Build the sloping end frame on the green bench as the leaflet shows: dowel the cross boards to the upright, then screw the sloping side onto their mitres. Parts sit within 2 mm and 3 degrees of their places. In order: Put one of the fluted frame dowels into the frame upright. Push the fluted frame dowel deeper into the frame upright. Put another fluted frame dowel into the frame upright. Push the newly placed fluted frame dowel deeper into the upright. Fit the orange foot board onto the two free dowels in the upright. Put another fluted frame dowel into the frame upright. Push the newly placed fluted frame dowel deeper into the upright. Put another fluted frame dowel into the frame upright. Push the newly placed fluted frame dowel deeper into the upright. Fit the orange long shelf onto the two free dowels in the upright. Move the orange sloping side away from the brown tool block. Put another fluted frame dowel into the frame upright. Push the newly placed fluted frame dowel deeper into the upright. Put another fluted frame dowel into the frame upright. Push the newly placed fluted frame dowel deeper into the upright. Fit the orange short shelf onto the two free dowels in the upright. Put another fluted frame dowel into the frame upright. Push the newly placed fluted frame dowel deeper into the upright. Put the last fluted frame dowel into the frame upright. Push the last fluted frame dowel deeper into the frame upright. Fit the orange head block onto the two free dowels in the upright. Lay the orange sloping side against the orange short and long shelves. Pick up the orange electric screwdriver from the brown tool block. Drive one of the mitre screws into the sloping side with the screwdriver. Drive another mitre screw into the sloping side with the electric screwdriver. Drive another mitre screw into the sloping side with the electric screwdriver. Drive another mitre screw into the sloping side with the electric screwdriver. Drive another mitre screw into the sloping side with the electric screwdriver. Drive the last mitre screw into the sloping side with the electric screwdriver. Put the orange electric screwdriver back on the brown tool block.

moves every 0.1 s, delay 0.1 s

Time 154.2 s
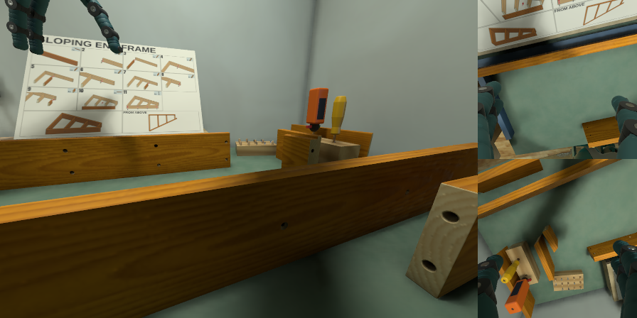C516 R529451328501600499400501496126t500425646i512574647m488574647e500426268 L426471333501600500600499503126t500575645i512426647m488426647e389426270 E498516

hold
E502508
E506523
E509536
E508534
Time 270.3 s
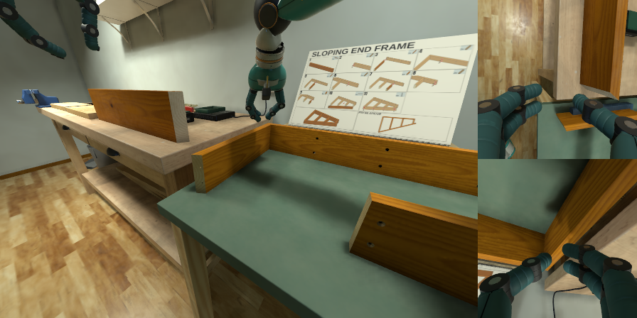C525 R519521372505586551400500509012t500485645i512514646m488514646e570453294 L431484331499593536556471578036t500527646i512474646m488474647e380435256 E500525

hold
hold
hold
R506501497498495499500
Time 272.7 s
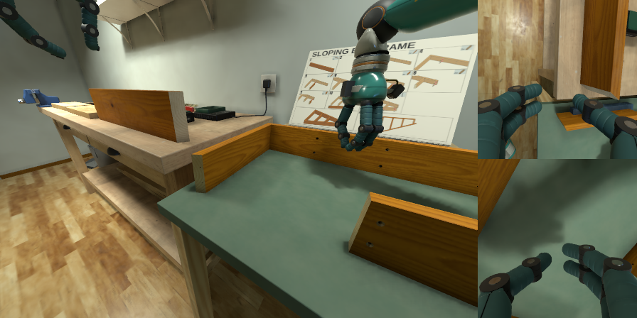C525 R568533339499599485513486402012t500485645i512514646m488514646e602460283 L431484331500593536556471578036t500527646i512474646m488474647e380435256 E500525

R524505486492474496500
R526503488492473495500
R529499491493473495500
R532496496493474495500
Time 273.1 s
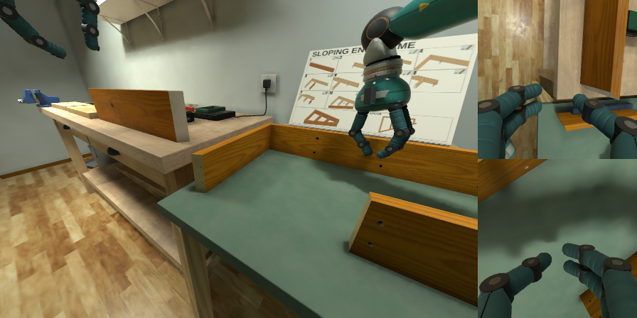C525 R579534333513596476548473417012t500485645i512514646m488514646e603460282 L431484331500593536556471578036t500527646i512474646m488474647e380434256 E500525

R534493500492474495500
R535490503492474495500
R536489504492474495500
R538489505493474495500
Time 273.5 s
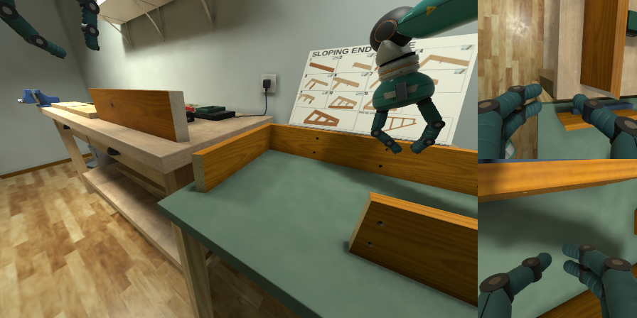C525 R595531333529592473573461444012t500485645i512514646m488514646e604458282 L431484331500593536556471578036t500527646i512474646m488474647e380434256 E500525

R538489505493473495500
R537488504492473495500
R537488504492474495500
R537488505493474495500
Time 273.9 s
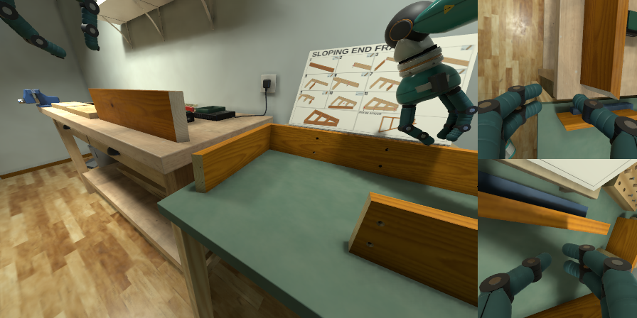C525 R611526335545586478585451481012t500485645i512514646m488514646e606456280 L431484331500593536556471578036t500527646i512474646m488474647e380434256 E500525

R537489504493474495500
R537489504492473496500
R538489504492473496500
R538489504492474495500
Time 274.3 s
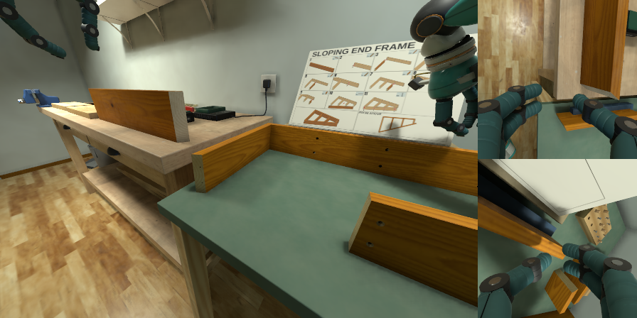C525 R628521338557581488581446520012t500485645i512514646m488514646e611453275 L431484331500593536556471578036t500527646i512474646m488474647e380435256 E500525

R538488504493474495500e514489484
R538489504493474495500
R538490503493474495500
R538498503493475496500
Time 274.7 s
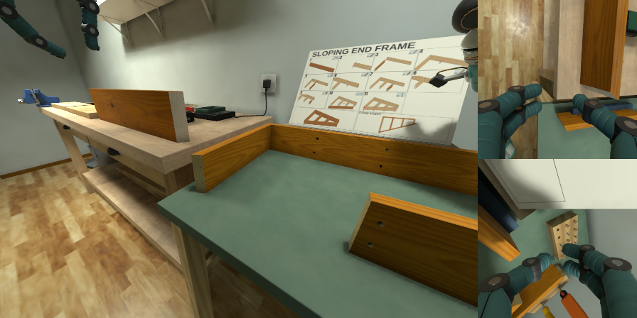C525 R645516340565576503563445555012t500485645i512514646m488514646e618450268 L431484331500593536556470578036t500527646i512474646m488474647e380434256 E500525

R539506504493476496500
R540518505493477496500
R540528504494478496500
R539533504495479496500
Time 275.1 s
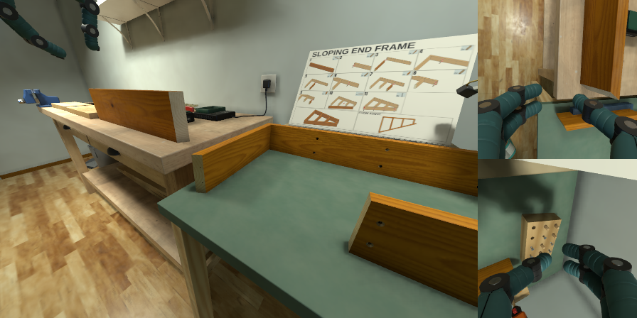C525 R661520342565574518536449578012t500485645i512514646m488515646e624451261 L431484331500593536556471578036t500527646i512474646m488474647e380435256 E500525

R538534504495480497500
R532528503496484497500
R523520502497489498500
R511510502499494499500
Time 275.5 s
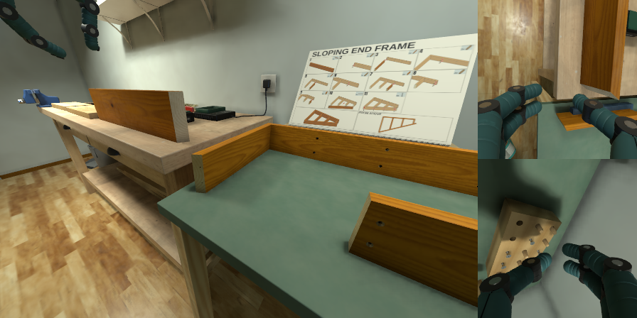C525 R676533343562573529512454588012t500485645i512514646m488515646e626458260 L431484331500593536556471578036t500527646i512474646m488474647e380435256 E500525

R503504501
hold
hold
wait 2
R500504500499500500500
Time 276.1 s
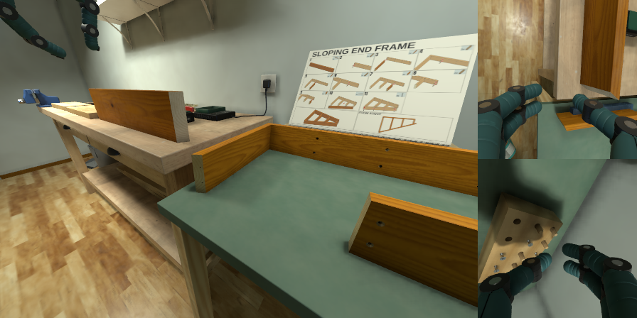C525 R678535344562572531508455589012t500485645i512514646m488515646e626460260 L431484331500593536556471578036t500527646i512474646m488474647e380435256 E500525

R499508499
R499513498499499501500t500503499i500498499m500498499
R499515498t500501500i500499500m500499500
R500513499t500502500i500499500m500498500
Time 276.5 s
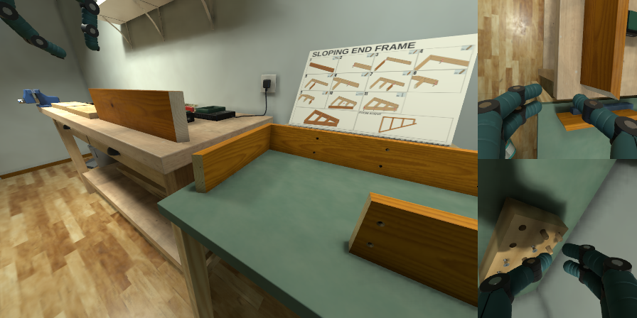C525 R678539343561573531508456589011t500486645i512513646m488514646e626461261 L431484331500593536556471578036t500527646i512474646m488474647e380435256 E500525

R500510500t500504499i500497500m500497500
R500510499t500500501i500500501m500500501
R499509500
R500507500t500498501
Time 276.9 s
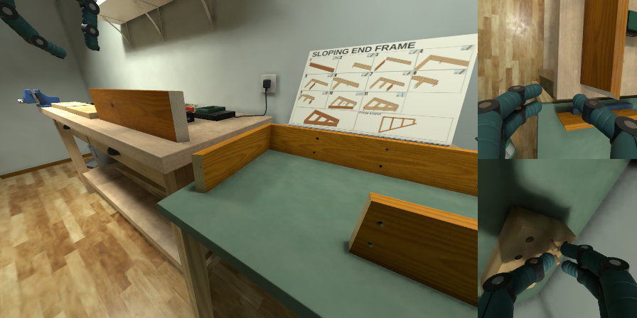C525 R678544343561573531508456589008t500487645i512512646m488512646e625464262 L431484331500593536556471578036t500527646i512474646m488474647e380435256 E500525

R500505500
R500503500499500500500
R500502500
Rt500498501
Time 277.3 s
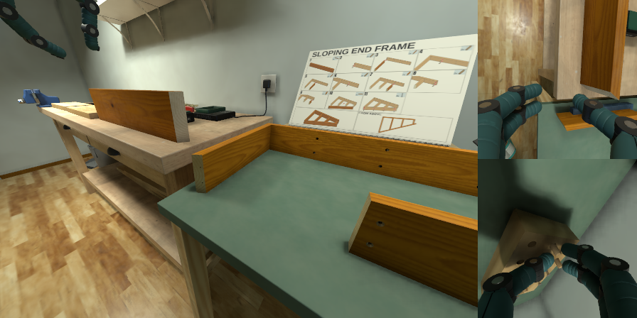C525 R678545343561573530508457590008t500488645i512513647m488513647e625465262 L431484331500593536556471578036t500527646i512474646m488474647e380435256 E500525

hold
Rt500502501i500495500m500495500
R500502501t500504501i500494500m500494500
R500503501501499500500
R500503501i500499499m500494499
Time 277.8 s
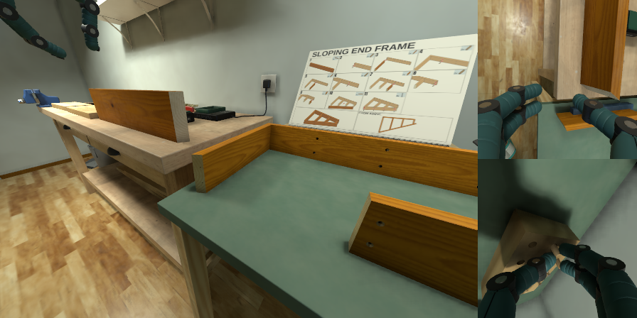C525 R678545343561573530508457590002t500491645i512510647m488509647e625465263 L431484331500593536556471578036t500527646i512474646m488474647e380435256 E500525

R500503500t500501499i500496498m500498499
Rt500503498i500493497m500497498
R500503501
Rt500504499i500492498m500498499
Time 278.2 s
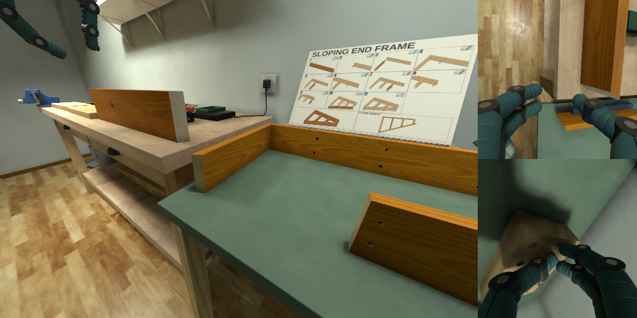C525 R678546343561573531507456589000t500492645i512510647m488505646e625466262 L431484331500593536556471578036t500527646i512474646m488474647e380435256 E500525

Rt500503499
Ri500492497
hold
hold
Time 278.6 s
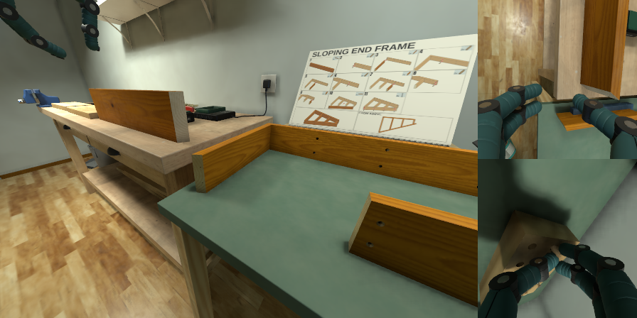C525 R678546343561573531507456589000t500493645i512510647m488504645e625466262 L431484331500593536556471578036t500527646i512474646m488474647e380435256 E500525

hold
hold
R500500500
R500498500
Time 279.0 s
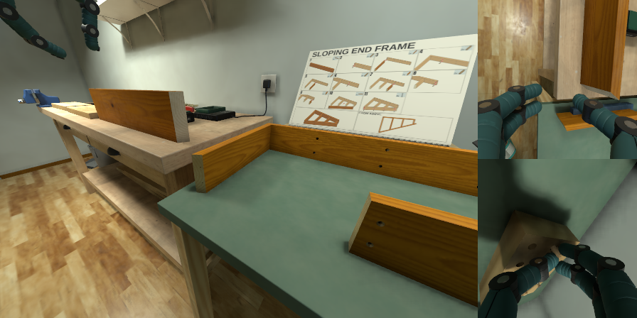C525 R678546343561573531507456589000t500493645i512510647m488504645e625466262 L431484331500593536556471578036t500527646i512474646m488474647e380435256 E500525

R500495500
R500491500t500502500i500494498m500500501
R500489500t500501500
R500489500m500501500
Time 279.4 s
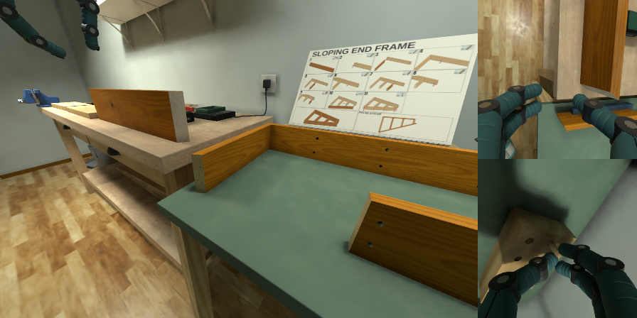C525 R678543343561573531507456589000t500492645i512509647m488504646e625464262 L431484331500593536556471578036t500527646i512474646m488474647e380435256 E500525

R500489500t500503499i500495498
R500489500
R500491500
R500494500
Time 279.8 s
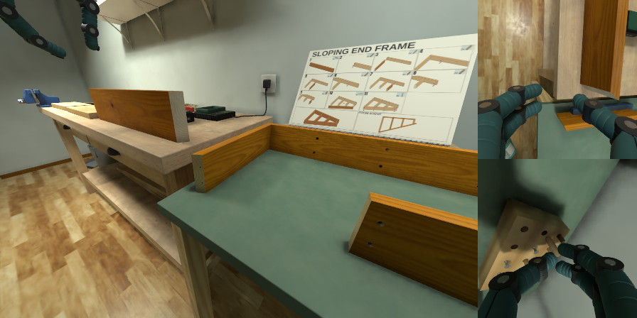C525 R678538343561573531507456589000t500491646i512509647m488505645e626462260 L431484331500593536556471578036t500527646i512474646m488474647e380434256 E500525

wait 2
R500500501
hold
R499499499
R495493493
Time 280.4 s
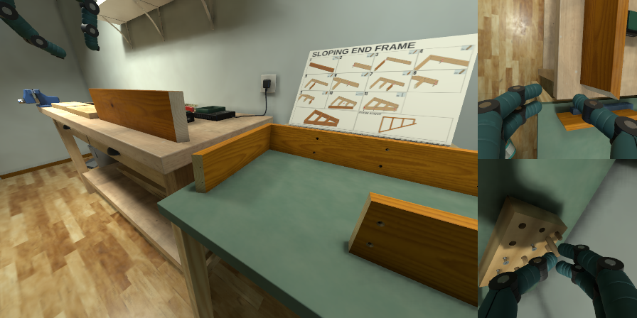C525 R678537343560573531507456589000t500491646i512509647m488505645e626461260 L431484331500593536556471578036t500527646i512474646m488474647e380435256 E500525

R490484485
R483475477500501500500
R477471474501502501500
R472473479504505504500
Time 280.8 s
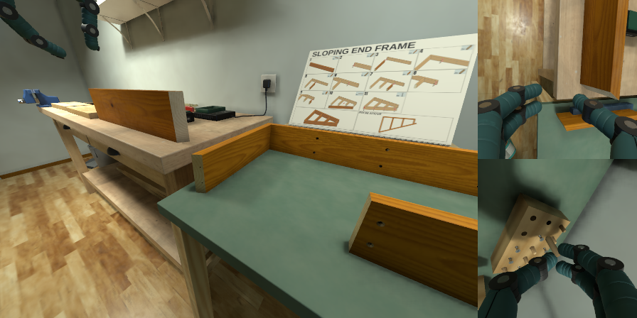C525 R673531338561573531508456589000t500491646i512509647m488505645e630455253 L431484331500593536556471578036t500527646i512474646m488474647e380435256 E500525

R469478486507508506500t500504498m500499500e505484483
R467483494508511508500
R466485499509513510500t500505498i500494498
R465487500510513510500m500499500
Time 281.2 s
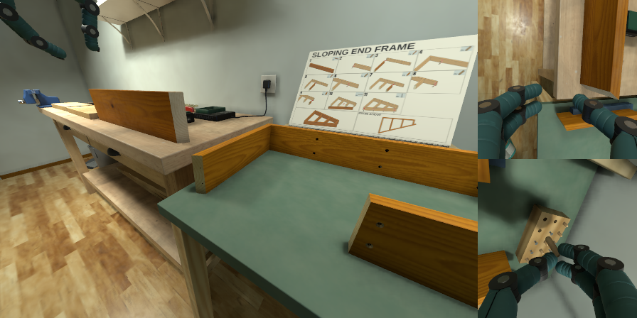C525 R660521331558575532521449583000t500492645i512509647m488505645e633448244 L431484331500593536556470578036t500527646i512474646m488474647e380435256 E500525

R465486500511513510500t500503499i500495498
R465486500511513510500t500502499m500501500
R465487500510514510500
R465487501510513510500
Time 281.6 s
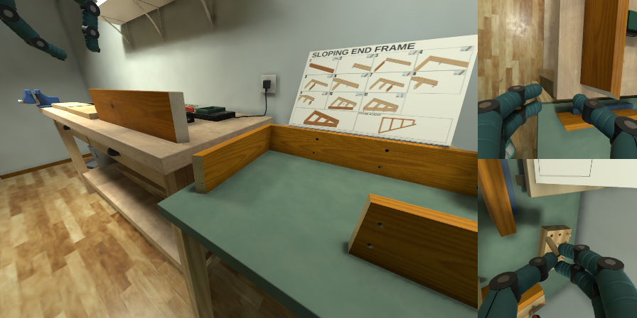C525 R645515331553578533544441568000t500492645i512509647m488504645e632447243 L431485331500593536556471578036t500527646i512474646m488474647e380435256 E500525

R465487501510513510500
R465486500510513510500
R465486500511513510500
R465487500511513510500
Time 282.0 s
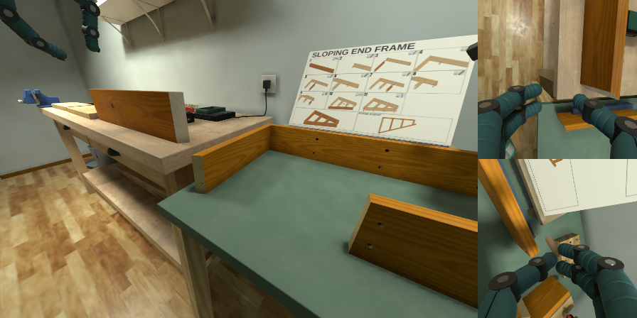C525 R630509331548580535564440548000t500491645i512509647m488505645e631445244 L431485331500593536556471578036t500527646i512474646m488474647e380435256 E500525

R465487500510513510500e494494507
R465486500510513509500e493493509
R465487500510513509500e493494510
R467491501510514510500
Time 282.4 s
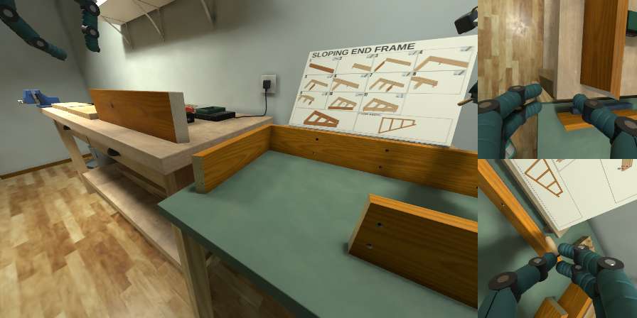C525 R614503332544581539580445524000t500491645i512509647m488505645e629443247 L431484331500593536556470578036t500527646i512474646m488474647e380435256 E500525

R469493504511514510500
R471501506510513510500
R474508508510513509500
R477513510510514509500
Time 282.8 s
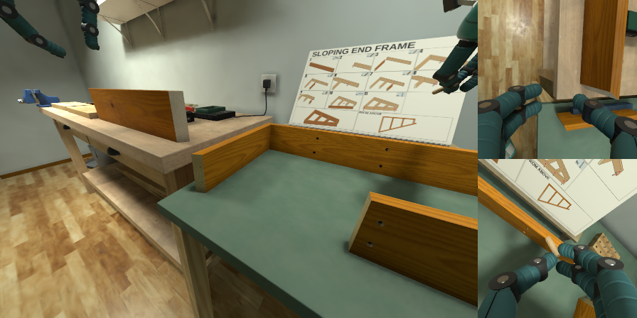C525 R601500333541580543589455499000t500491645i512509647m488505645e626441253 L431484331500593536556470578036t500527646i512474646m488474647e380434256 E500525

R478517512510514509500
R479519513510514509500
R480520514510514509500
R480519514510515509500
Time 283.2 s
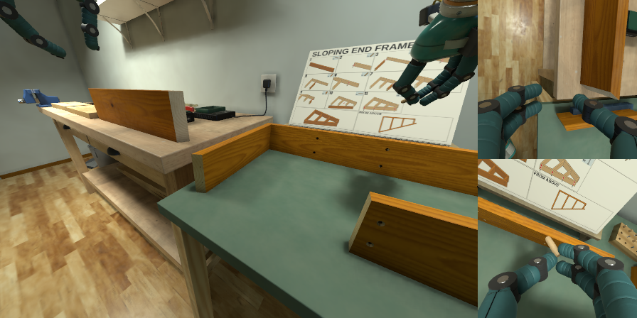C525 R591507338540579547592469475000t500491645i512509647m488505645e622445262 L431484331500593536556471578036t500527646i512474646m488474647e380434256 E500525

R479519513510515509500
R479520513510514509500
R479520513510514509500e484511519
R480519513510514509500
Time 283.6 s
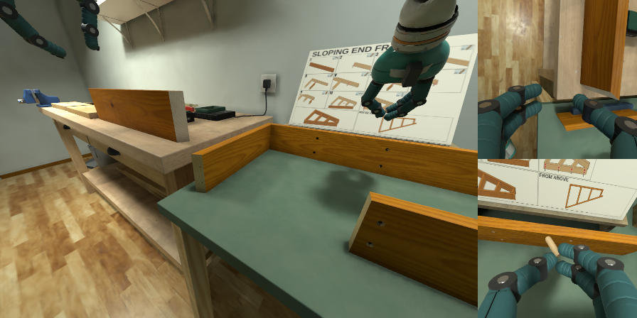C525 R582516344540577549586486452000t500491645i512509647m488505645e616450271 L431484331499593536556471578036t500527646i512474646m488474647e380434256 E500525

R479519513510514509500
R479520513510514509500
R479519513510514509500
R479520513510514509500
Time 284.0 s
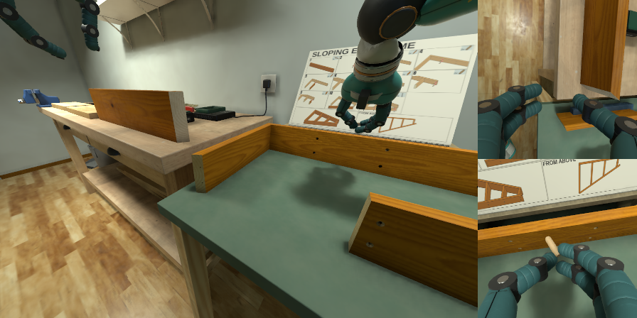C525 R573524349541575552575506434000t500491645i512509647m488505645e608457279 L431484331499593536556471578036t500527646i512474646m488474647e380435256 E500525

R478523514510514509500
R476526516510514509500
R475528516510514508500
R476530517509513508500
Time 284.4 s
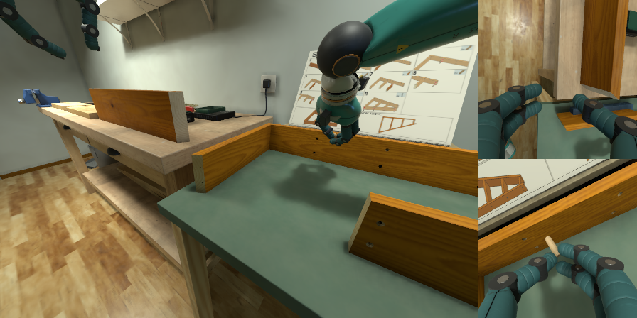C525 R563534356542573554557525422000t500491645i512509647m488505645e598467286 L431484331499593536556471578036t500527646i512474646m488474647e380435256 E500525

R480529517508511507500
R491526517506508505500
R500521517504504503500
R505515514t500504498m500499500
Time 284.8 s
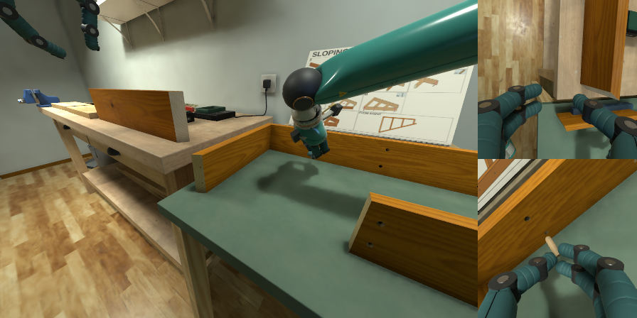C525 R556546363544571555540539417000t500491645i512509647m488505645e586478290 L431484331499593536556471578036t500527646i512474646m488474647e380434256 E500525

R506510510
R504505505t500503499
R501501502500500500500
R500500500
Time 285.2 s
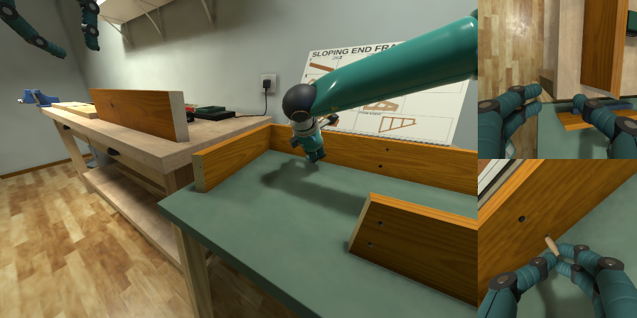C525 R557551368544571555539541417000t500492645i512509647m488504645e584481290 L431484331500593536556471578036t500527646i512474646m488474647e380434256 E500525

hold
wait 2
R500501500
R500501500500501499500
hold
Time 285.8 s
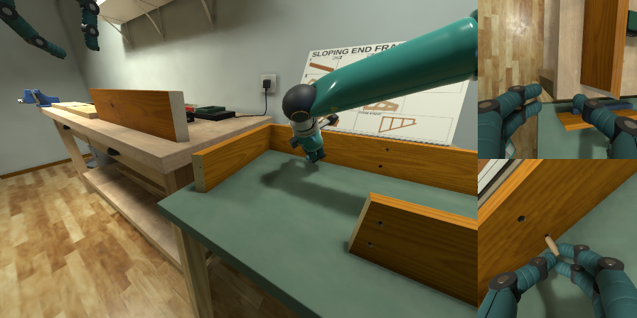C525 R557551368544571555538541417000t500491645i512509647m488504645e584481290 L431484331500593536556471578036t500527646i512474646m488474647e380435256 E500525

R499500500
hold
hold
hold
R501500502
